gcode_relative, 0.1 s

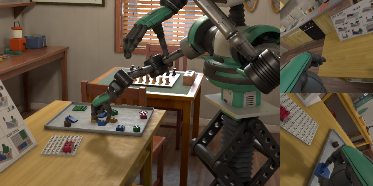R 490 -229 66, -12 -19 -97, 88 -48 -2, 15, tips 15 26 124, 15 66 125, 7 45 63, -10 43 56, -22 42 51. L 460 290 441, 0 0 -100, -100 0 0, 96, tips 15 12 123, 21 -106 124, 4 -106 125, -13 -107 122, -28 -104 102. Base. Camera 806 1405 637, -27 -93 -26, -96 28 2

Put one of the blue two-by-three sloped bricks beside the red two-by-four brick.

T1 G91 G1 X20.5 Y12.7 Z-0.9 A-0.1 B0.3 C1.5 S0.1
